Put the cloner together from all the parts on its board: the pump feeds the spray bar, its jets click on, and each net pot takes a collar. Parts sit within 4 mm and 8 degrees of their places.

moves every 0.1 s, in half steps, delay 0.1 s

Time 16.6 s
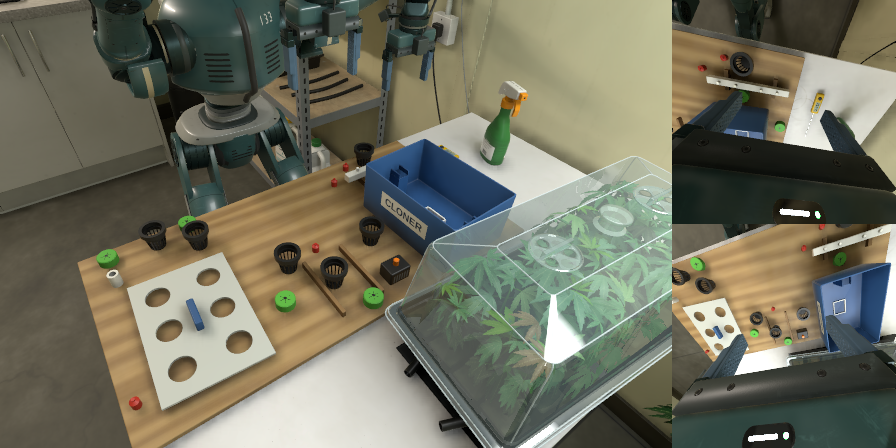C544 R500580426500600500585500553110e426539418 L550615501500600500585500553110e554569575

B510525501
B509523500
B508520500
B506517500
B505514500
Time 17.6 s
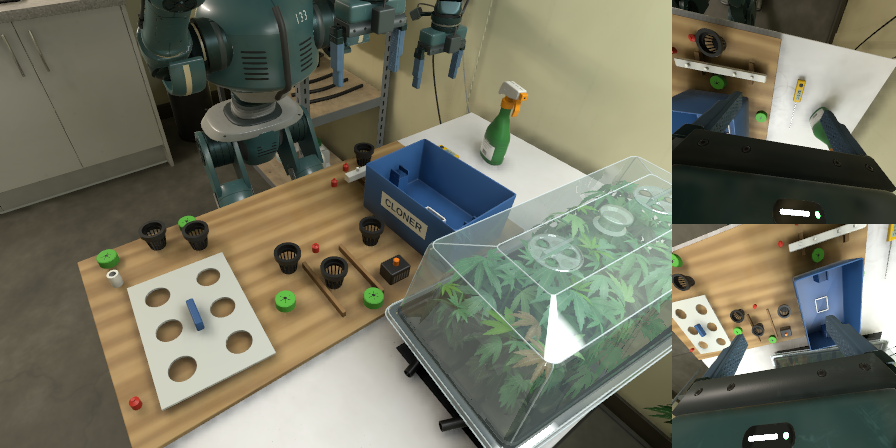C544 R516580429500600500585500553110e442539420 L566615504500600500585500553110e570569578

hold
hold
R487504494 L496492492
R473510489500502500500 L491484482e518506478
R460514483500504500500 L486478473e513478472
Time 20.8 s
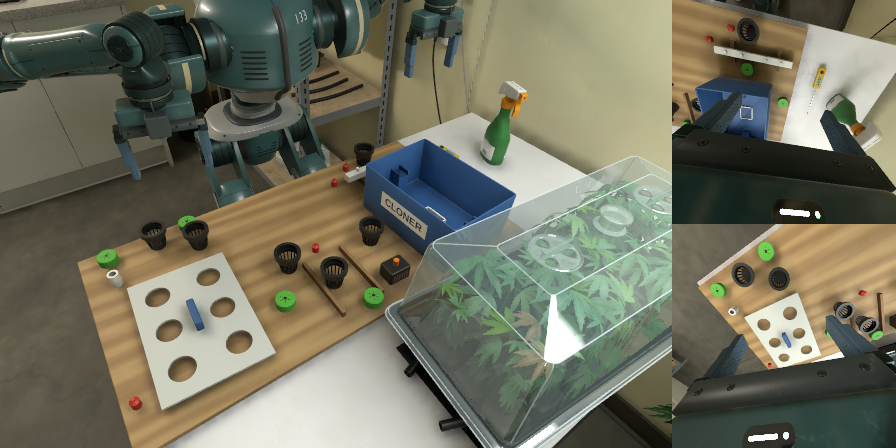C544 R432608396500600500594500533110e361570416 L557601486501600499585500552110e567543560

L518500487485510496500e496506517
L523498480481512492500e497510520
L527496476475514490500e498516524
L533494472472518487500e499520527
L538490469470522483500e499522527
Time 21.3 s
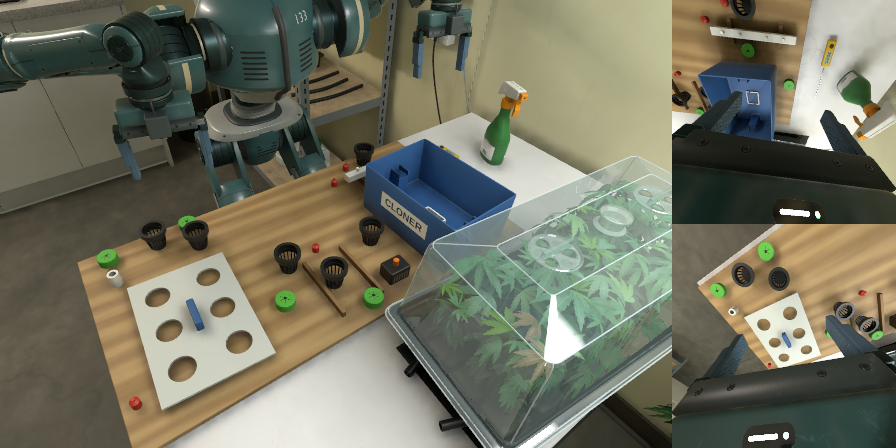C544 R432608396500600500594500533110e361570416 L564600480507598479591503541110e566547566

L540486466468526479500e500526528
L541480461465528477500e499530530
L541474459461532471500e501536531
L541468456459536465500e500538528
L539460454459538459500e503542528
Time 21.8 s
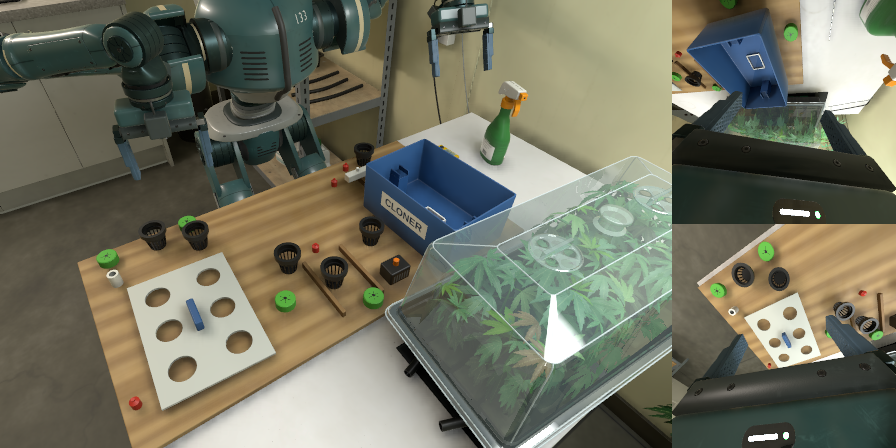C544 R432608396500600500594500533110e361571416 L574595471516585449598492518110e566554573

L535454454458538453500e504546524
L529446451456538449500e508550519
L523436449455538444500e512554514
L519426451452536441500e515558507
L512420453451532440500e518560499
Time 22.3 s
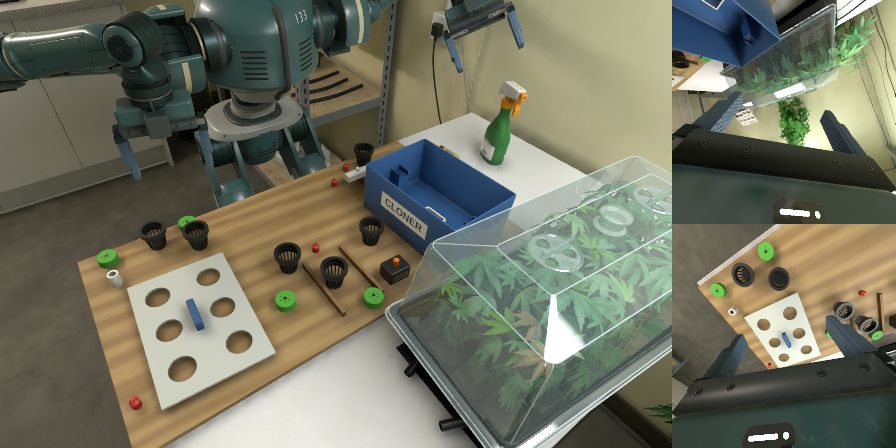C544 R432608396500600500594500533110e361570416 L582579457522543413584445495110e569569579

L505414455449528439500e522558489
L495412458448526437500e526560477
L484412459448524437500e532558467
L467416458448526437500
L449426459450528437500
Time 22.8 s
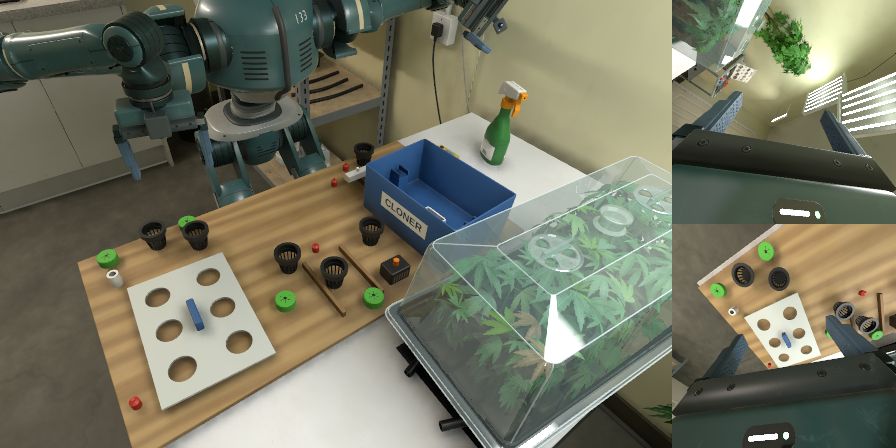C544 R432608396500600500594500533110e361570416 L580558447511493401546412511110e575582574

L426438461455530435500
L406452463458532431500
L385468467464536427500
L367492470467540422500
L358518476471540418500e523484421
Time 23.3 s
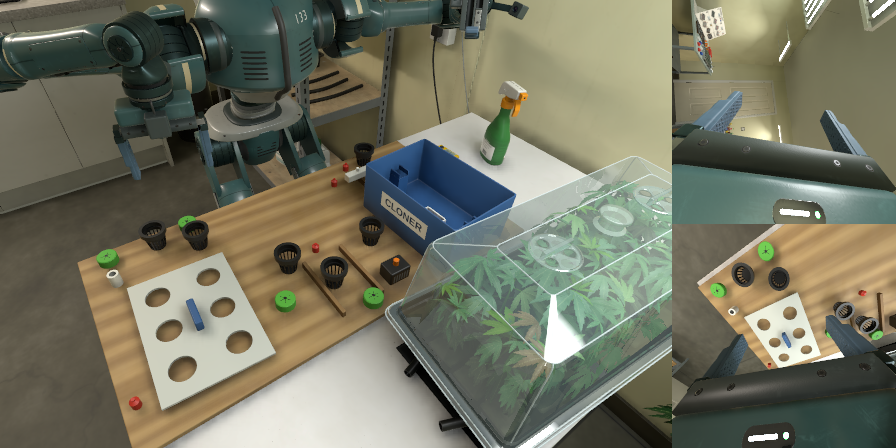C544 R432608396500600500594500533110e361570416 L557545437466464413494409540110e583589557

Re502496501 L359544481476542414500e516470423
R500500500500502500500 L365568489481542413500e509458425
L381592494485542411500e504452428
L405608500490542410500e499446435
L435620504497540408500e492438440
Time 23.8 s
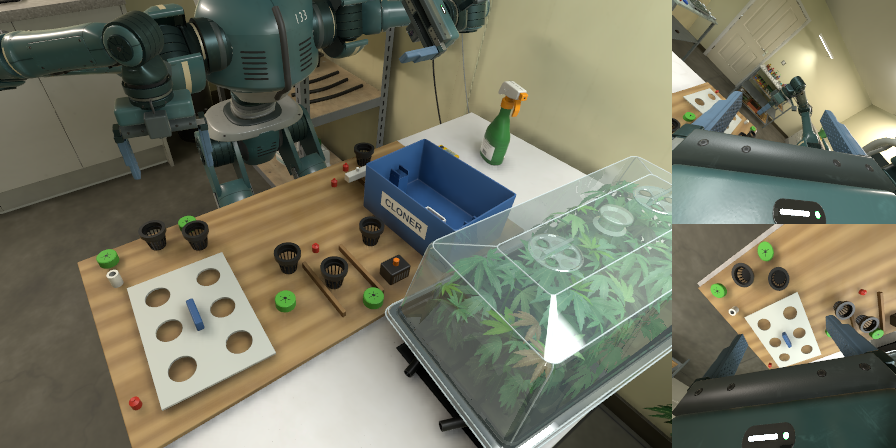C544 R432608396500600500595500532110e361570416 L522561433420498441453442566110e586581537

L468626508501538406500e485430445
L500624510503534407500e481430454
L532614511506530410500e477430461
R500500500 L560598512512524412500e472430467
L581580514514520416500e469430472
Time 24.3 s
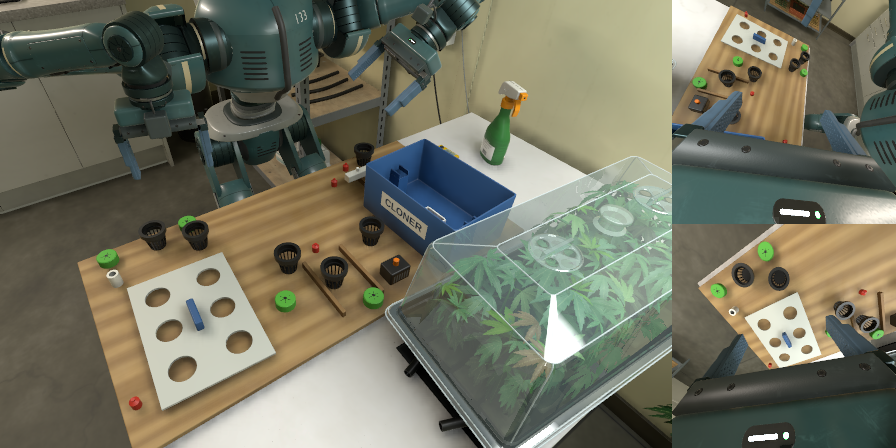C544 R432608396500600500595500532110e361570416 L522595435437571469446488583110e581561522

L597558514515516420500e468436479
L607536514516510423500e467440484
L608516515515506430500e466444488
L604500517516504436500e468448492
L599486518515502443500e468454495
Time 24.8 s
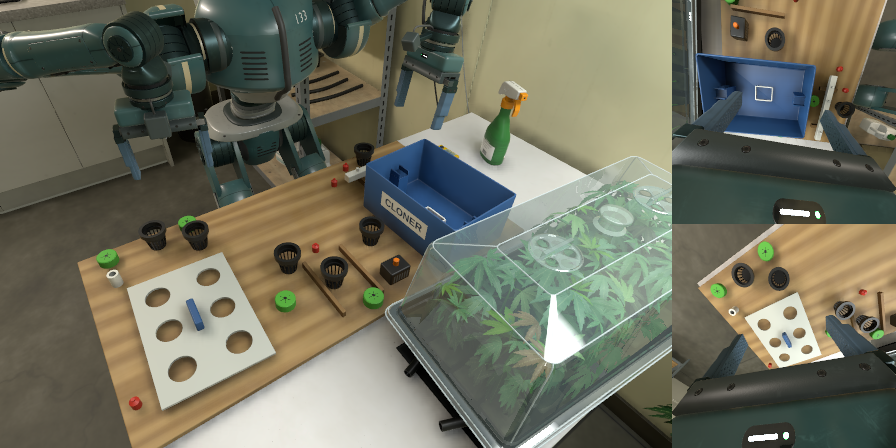C544 R432608395500600500595500532110e361570416 L546604438488598484452509587110e574548519

L589478517513498449500e471462497
L574472516511496458500e474468500
L560472515508498465500e479472501
L547474512507498472500
L532482511505498481500
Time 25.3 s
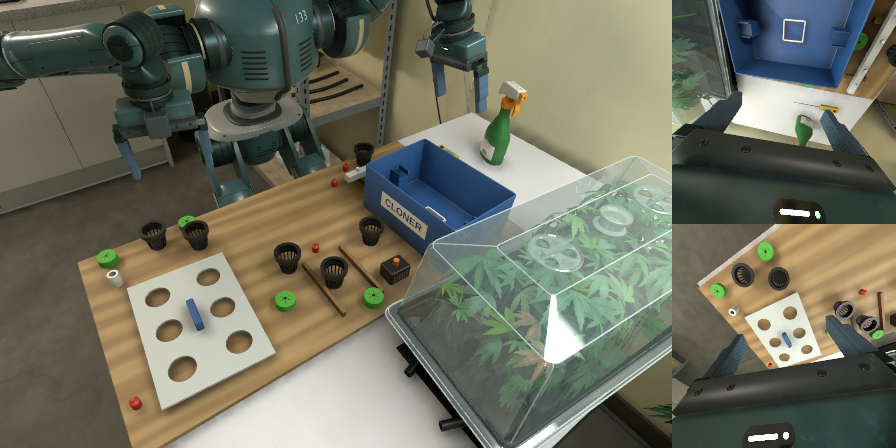C544 R432608395500600500595500532110e361570416 L566598443528596494456518588110e567538518

L519488505503498490500
L509496502501498496500
hold
hold
L497500500
hold
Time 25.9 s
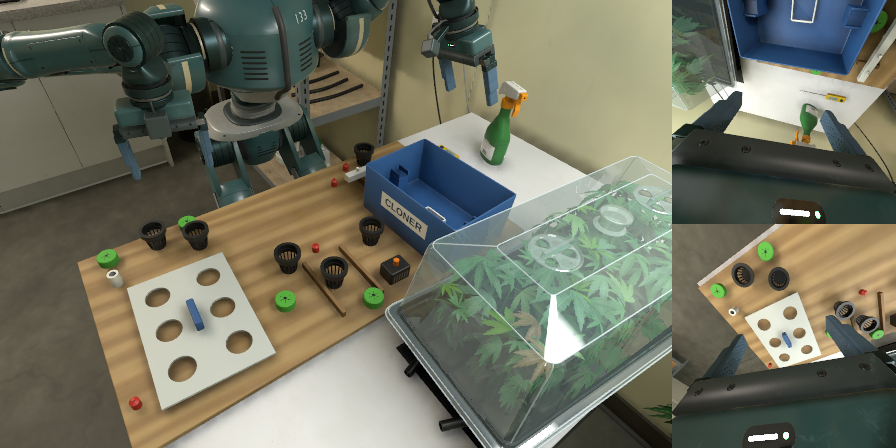C544 R432608396500600500595500532110e361570416 L570596444535594496456520588110e566536519

hold
L493508487502500501460e504510485
L483520471502500504460e506520467
L469538449501498508460
L459550433500496513460
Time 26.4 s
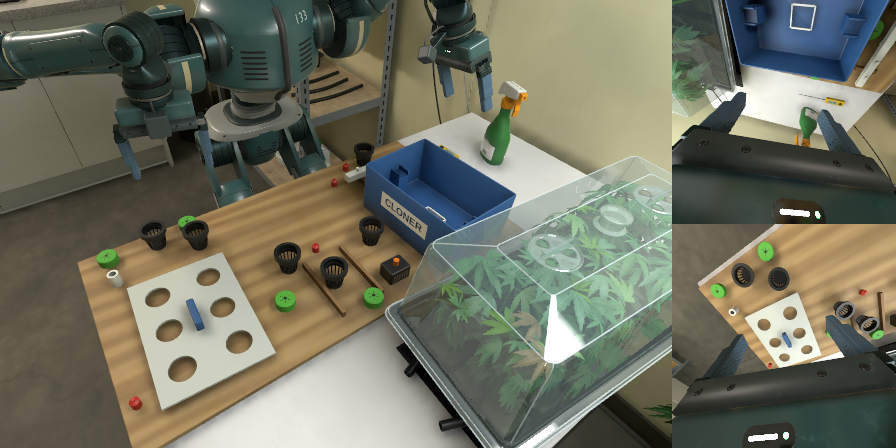C544 R432608396500600500595500532110e361570416 L566600438532595497455518588091e566540512

L450558421502496514463
L450560419500498516500
L447558419499498514500
L450558419499496514500
L448558417500498516500
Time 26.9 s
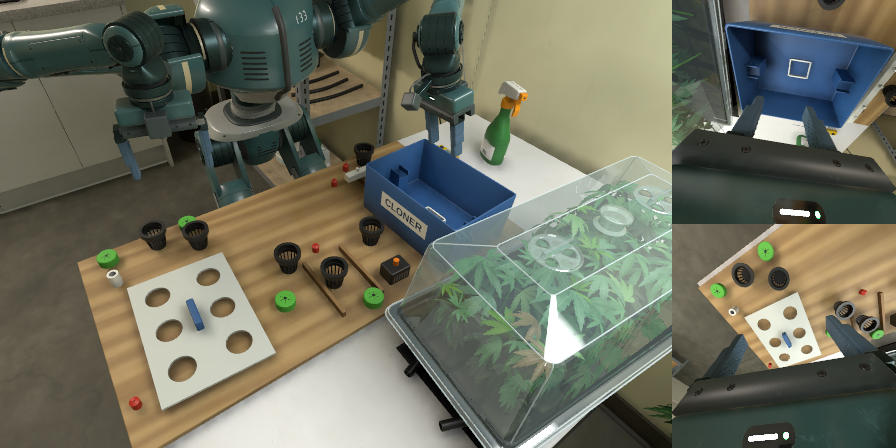C544 R432608396500600500595500532110e361570416 L553615417519598499450510586054e560549489

L448560417500498516500
L449560420499498514500e453554424
L450560421499498514500
L453566424500498513500
L457574429498500512500
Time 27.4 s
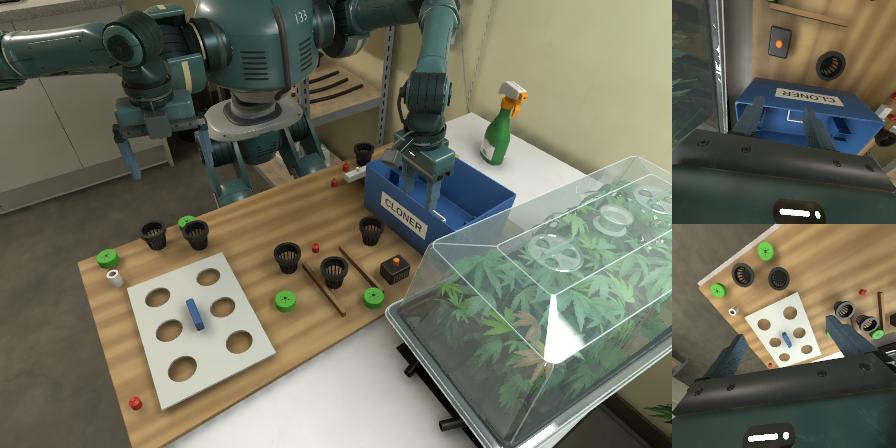C544 R432608396500600500595500532110e361570416 L540631396506600501448502585054e547566469

L465582444498500509500
L476586460499500507500
L488570480
L496546492
L501522498
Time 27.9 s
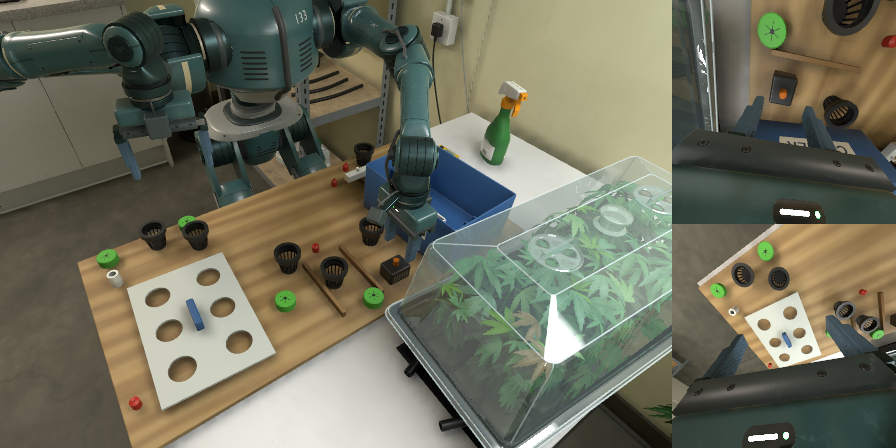C544 R432608395500600500595500532110e361570416 L534650387500600501447500585054e537583461

L500512500
hold
hold
hold
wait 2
L497510495
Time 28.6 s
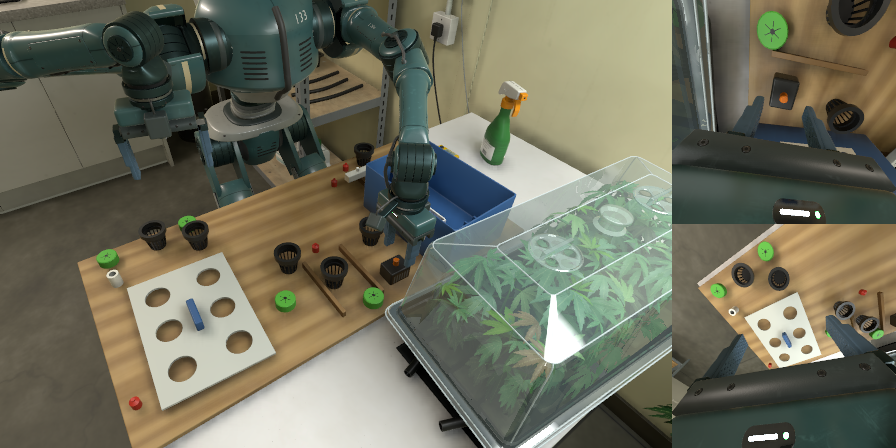C544 R432608396500600500595500532110e361570416 L534651387500600500447500585054e537583461

L492524491499498502500
L493542492
L498550496
L498542499
L499526502
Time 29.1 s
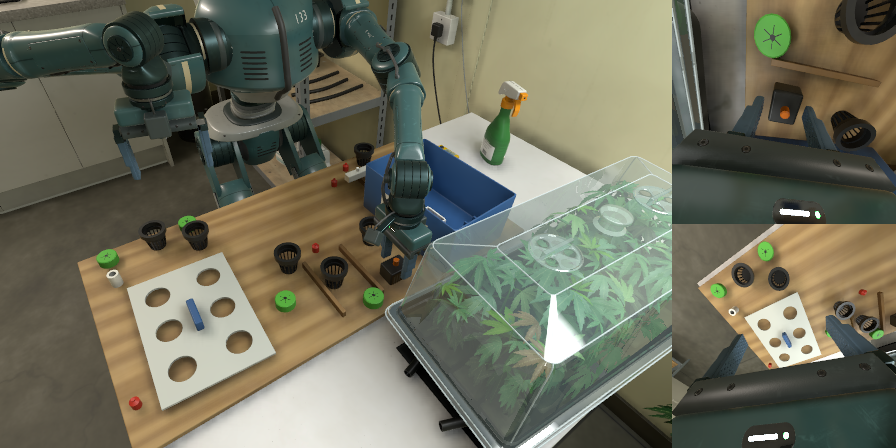C544 R432608395500600500595500532110e361570416 L533661386500600500447500585054e533591459

L500510500
hold
hold
hold
L500500500500500500460
L500500500500500500460
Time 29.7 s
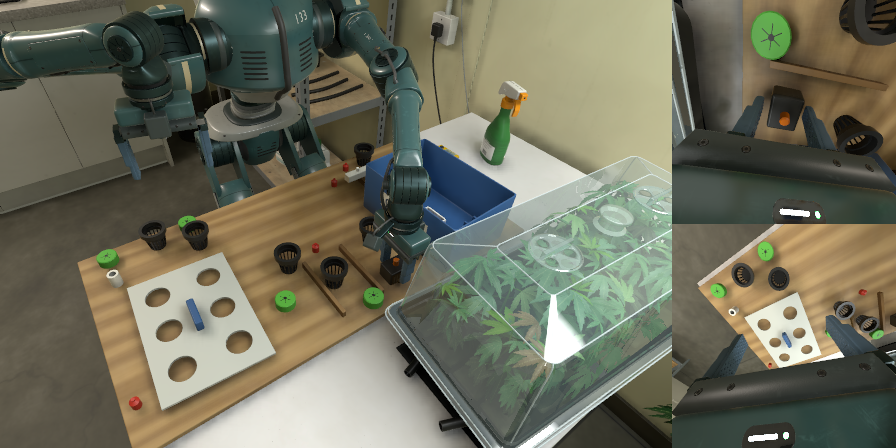C544 R432608396500600500595500532110e361570416 L533662386500600500447500585053e533592459

L500500500500500500460
L500500500500500500460
L500500500500500500490
L500500500500500500490
L500492500500502500490
L500476503
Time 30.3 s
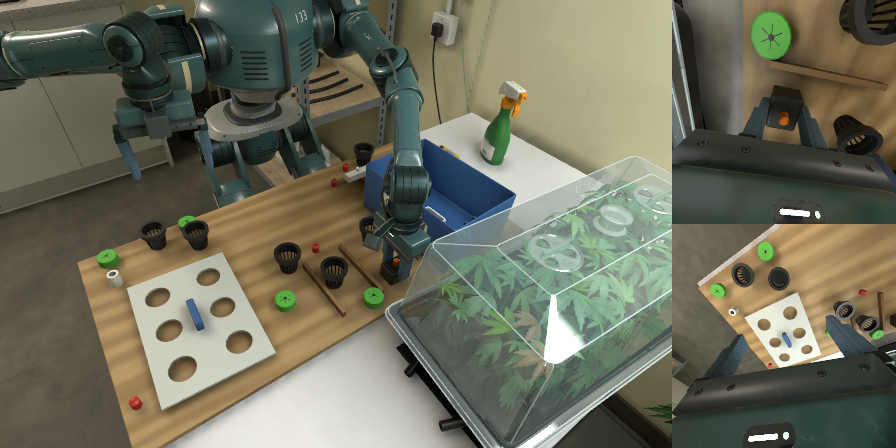C544 R432608396500600500595500532110e361570416 L533662386500600500447500585039e533592459

L507448508500508500500
L512420514500516500500
L517402524500524500500
L519396531500530500500
L519400533502534501500e539426534
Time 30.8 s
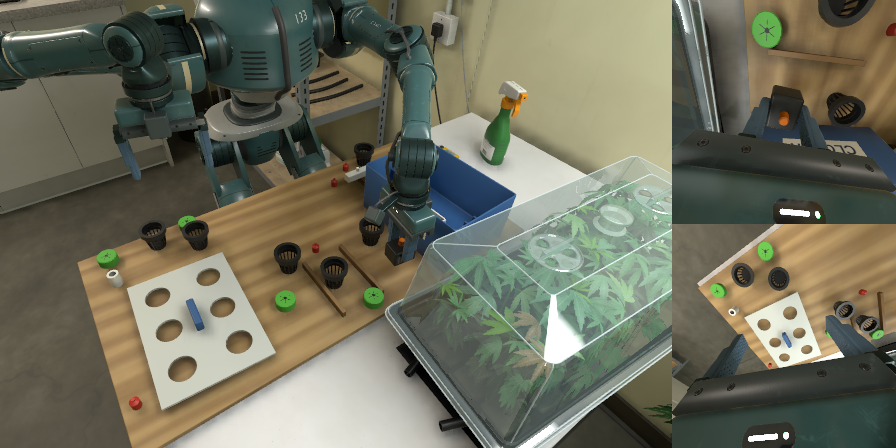C544 R432608395500600500595500532110e361570416 L535647388500600500457501590039e541580462

L521408535502534501500
L522428536502536501500
L522454536502536501500
L522478536502536501500
L521490535502538501500
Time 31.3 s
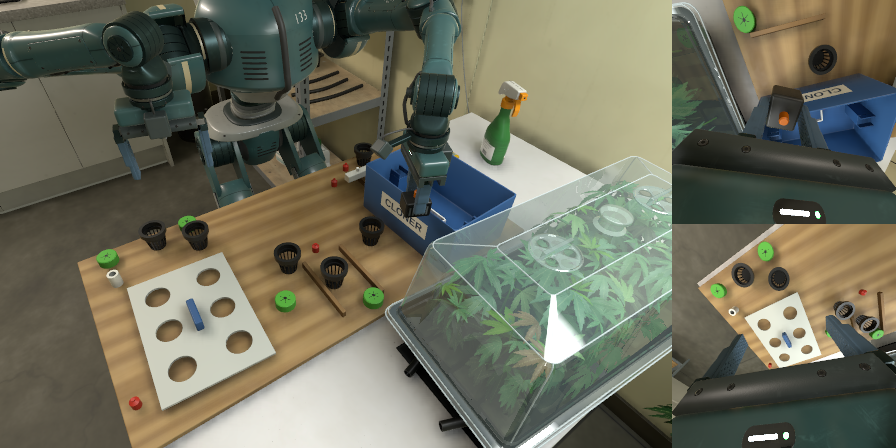C544 R432608396500600500595500532110e361570416 L541626399500600500491500600039e553564473

L522494536500538500500
L522498536500536500500
L522500536502536501500
L521502535502538501500
L520504536502538501500
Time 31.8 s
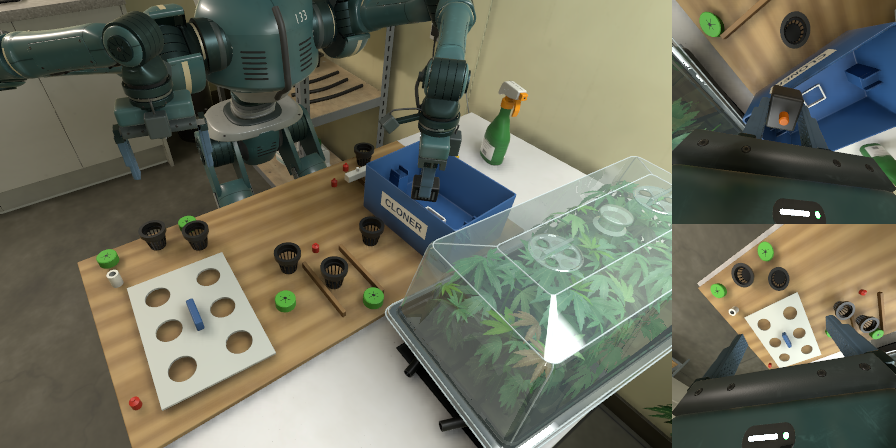C544 R432608395500600500595500532110e361570416 L547625408500600500525500597039e562562482

L521508538500536500500e528496533
L522520536500536500500e528502533
L522538536502536501500e529514531
L522560536502536501500e530526527
L522578536502538501500e528532525
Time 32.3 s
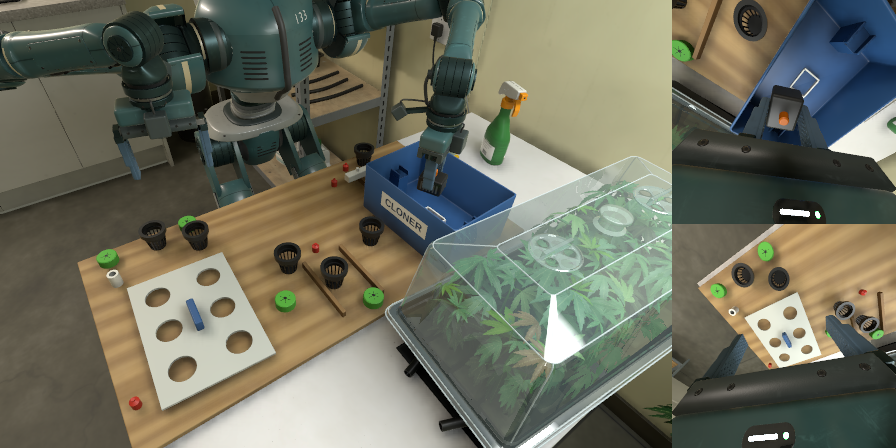C544 R432608396500600500595500532110e361570416 L552630417500600500553500585039e568564489

L521588538502538501500
L520590536500536500500
L516576531499530502500
L511552522499520502500
L507528511500510500500
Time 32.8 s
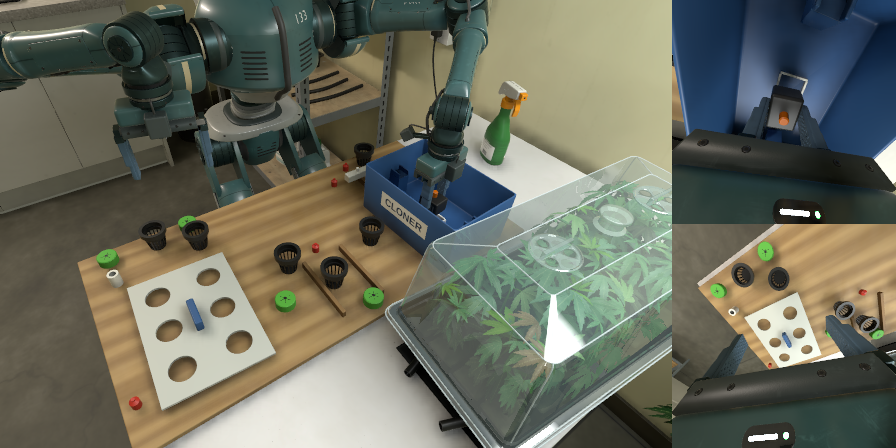C544 R432608396500600500595500532110e361570416 L558651426500600500577500563039e575573495

L503512505501506498500
L502504501
L500500500
hold
hold
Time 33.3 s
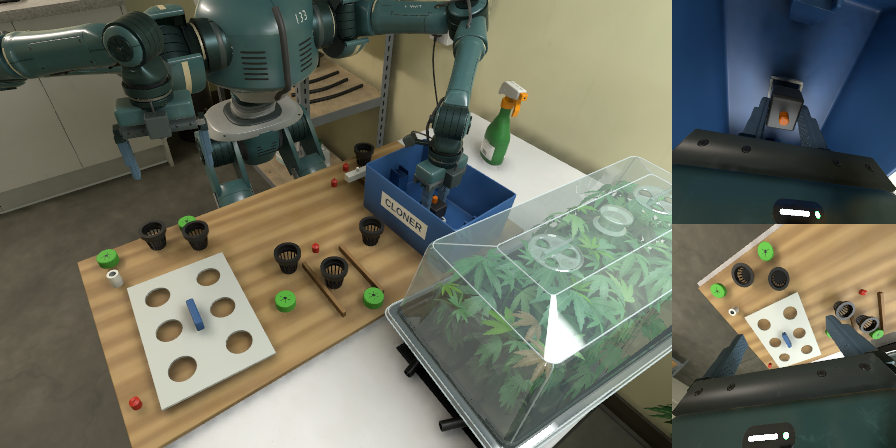C544 R432608395500600500595500532110e361570416 L559656427500600500581500559039e576575495

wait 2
L499502502499498502500
L497508503499496502500
L499510502
L500510500
L500510500
L500512500
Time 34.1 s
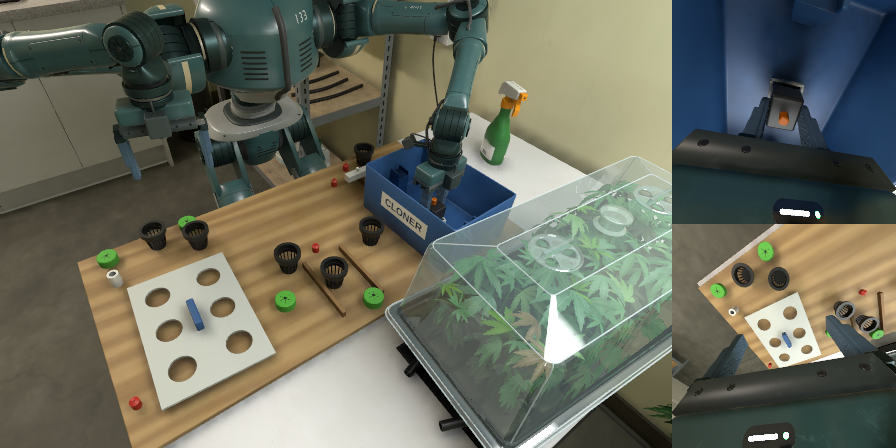C544 R432608395500600500595500532110e361570416 L558657427499600500580501560039e576576495

L500512500
L500510500
hold
hold
hold
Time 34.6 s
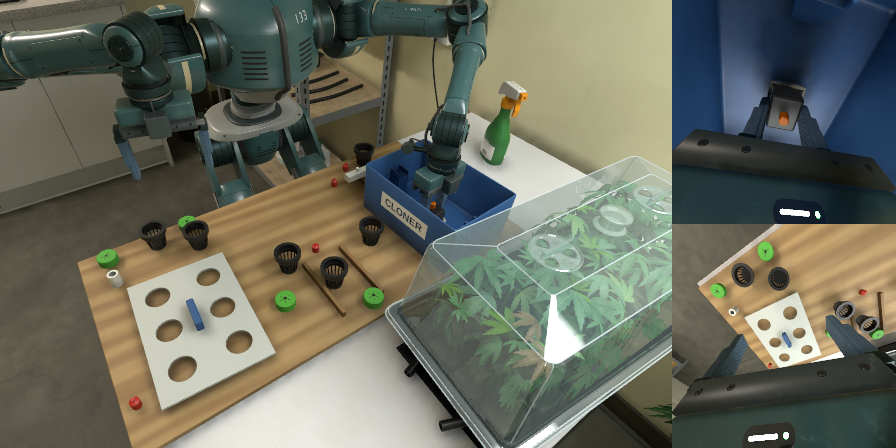C544 R432608395500600500595500532110e361570416 L558660427500600500580500560039e576578495

L500504500
L500510500
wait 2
L499504502
hold
R498502499500500500460 L499506502502500501513
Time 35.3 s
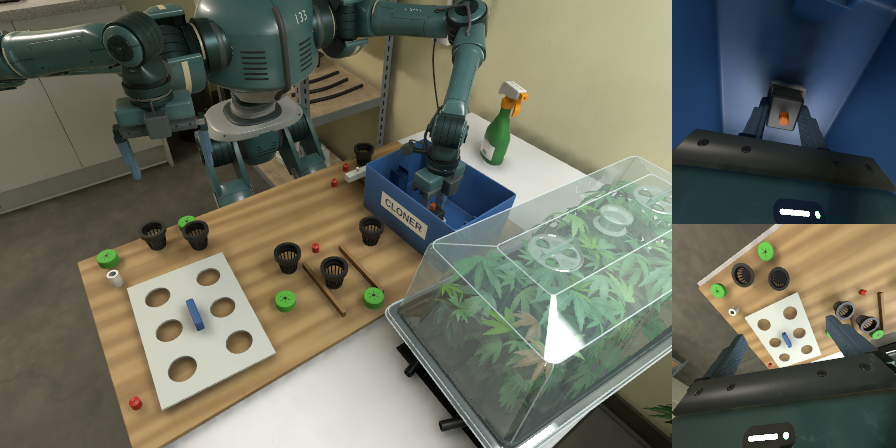C544 R432608396500600500595500532110e361570416 L558661427500600499580500560039e576578495

R491510495498502499460
R481522492496504499460
R464542484491506498460 L498500499500500500500
R451558478485510496460 L500496500
R440568475484512495460 L500484500
